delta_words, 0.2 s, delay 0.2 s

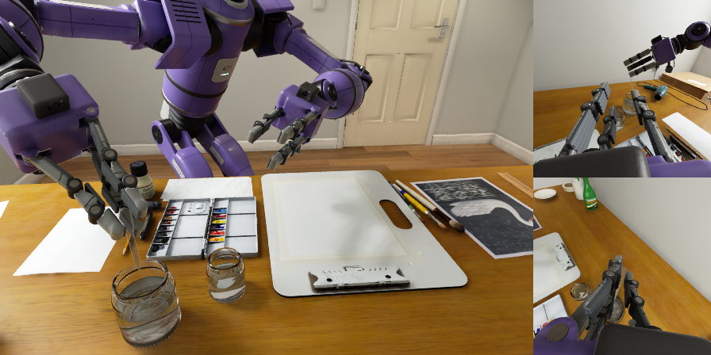R -156 195 282, 65 60 -47, -65 11 -75, 11. L 3 195 503, -45 5 -89, -84 -36 40, 36. Camera 416, 0 47 88, 100 1 0

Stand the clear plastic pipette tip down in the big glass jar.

R left 3 down 26 away 8 tipaway 0 close 1 L right 0 tipaway 0
